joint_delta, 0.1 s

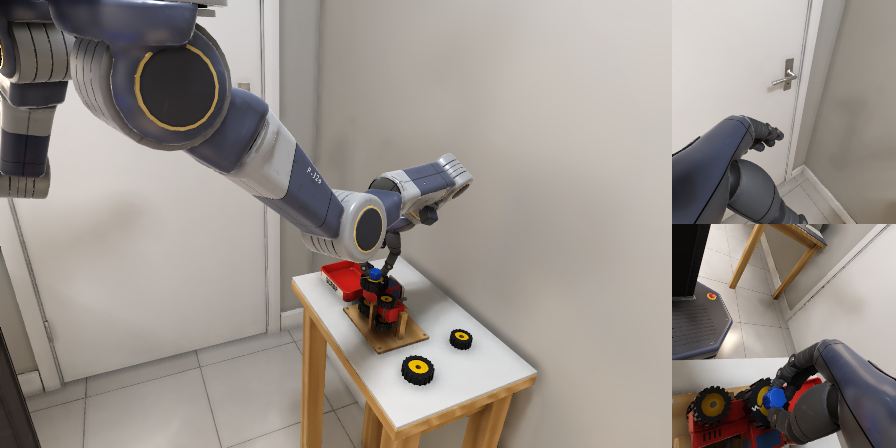R joints 2 53 -12 33 43 -104 -116, 535 -103 124, 0 0 -100, -56 83 0, 15, tips 15 31 124, 24 63 126, 6 58 124, -10 42 56, -22 42 51. L joints 100 40 -21 132 68 -109 49, 307 421 434, 55 -35 -76, -58 -81 -5, 96, tips 15 12 123, 21 -106 124, 4 -106 125, -13 -107 122, -28 -104 102. Torso joints 607. Base. Camera -68 -590 579, 64 64 -42, 73 -68 5

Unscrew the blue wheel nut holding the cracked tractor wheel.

R503490506518500504524505t500497500i500503500m500503500r500500500l501499500 B500500500
